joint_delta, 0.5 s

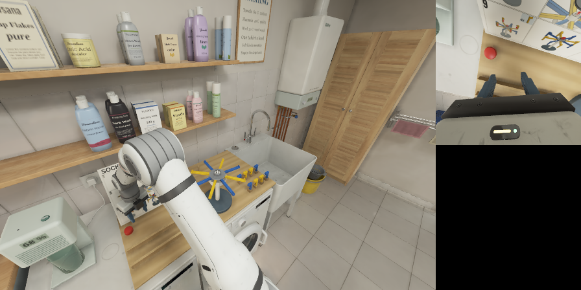R joints -28 37 98 0 42 -7, 560 271 1010, 3 2 -100, 58 -81 0, 55. Torso joints 604. Base. Camera 6 114 1658, 78 -34 -52, -40 -92 0

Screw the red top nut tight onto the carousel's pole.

R448608393498521463500 B500500500
